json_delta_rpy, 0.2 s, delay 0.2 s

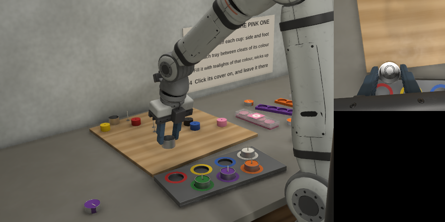R 507 68 100, 28 0 -96, 0 -100 0, 39. Base. Camera -315 558 529, 81 -48 -35, -53 -84 -6

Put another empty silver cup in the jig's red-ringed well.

{"arm": {"position": {"x": -21.7, "y": 8.5, "z": -11.7}}}
